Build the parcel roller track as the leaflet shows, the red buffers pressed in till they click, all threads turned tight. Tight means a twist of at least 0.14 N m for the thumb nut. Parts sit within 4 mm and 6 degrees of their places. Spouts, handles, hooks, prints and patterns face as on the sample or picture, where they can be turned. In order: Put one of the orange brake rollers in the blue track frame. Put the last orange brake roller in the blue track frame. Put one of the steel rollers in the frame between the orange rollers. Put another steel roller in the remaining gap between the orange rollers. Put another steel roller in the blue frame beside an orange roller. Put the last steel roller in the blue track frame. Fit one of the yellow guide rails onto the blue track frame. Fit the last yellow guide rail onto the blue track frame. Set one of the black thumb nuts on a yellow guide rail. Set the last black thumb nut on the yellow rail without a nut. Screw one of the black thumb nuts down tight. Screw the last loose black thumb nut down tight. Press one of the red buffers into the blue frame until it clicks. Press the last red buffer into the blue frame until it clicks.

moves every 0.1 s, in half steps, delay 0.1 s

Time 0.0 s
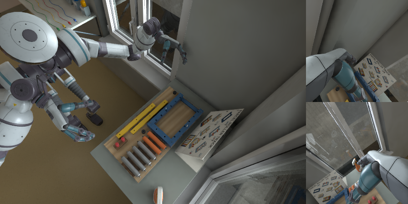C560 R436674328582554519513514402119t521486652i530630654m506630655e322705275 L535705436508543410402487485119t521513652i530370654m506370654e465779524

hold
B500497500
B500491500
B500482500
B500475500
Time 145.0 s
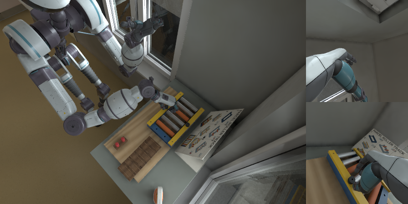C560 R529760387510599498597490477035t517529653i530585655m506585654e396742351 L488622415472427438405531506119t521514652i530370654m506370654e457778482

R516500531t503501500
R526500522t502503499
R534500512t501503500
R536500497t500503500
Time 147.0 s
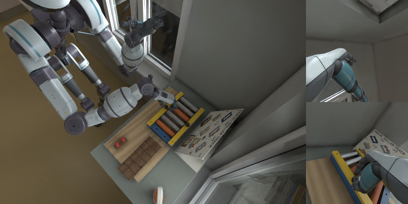C560 R528760390510599498597490477034t521530653i530585655m506585654e396743352 L488622415472427438405531506119t521514652i530370654m506370654e457778482

R521500519
R530500521
R534500512t501503499
R536500497t500504499
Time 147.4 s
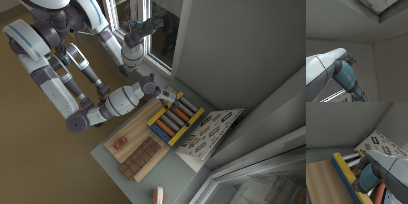C560 R532760393510599498597490477037t522528654i530585655m506585654e401742355 L488622415472427438405531506119t521514652i530370654m506370654e457778482

R533500483t499504499e519484501
R523500469t498504499
R511500462
R495500458t495501500
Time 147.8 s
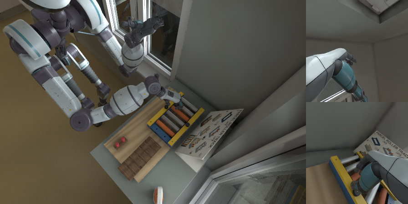C560 R538760392510600498597490477032t525532653i530585655m506585654e404740355 L488622415472427438405531506119t521514652i530370654m506370654e457778482

R480500464
R467502476t497497501
R462502489t497494501
R462500506t499494501
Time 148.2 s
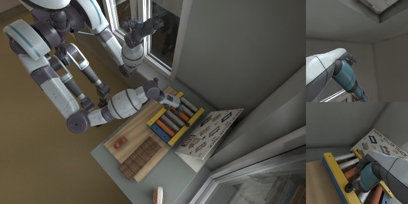C560 R535760384510599498597490477028t520536652i530585655m506585654e400740352 L488622415472427438405531506119t521514652i530370654m506370654e457778482

R468500519t500494501
R479500530t502498500
R491502535
R506500538t502501500
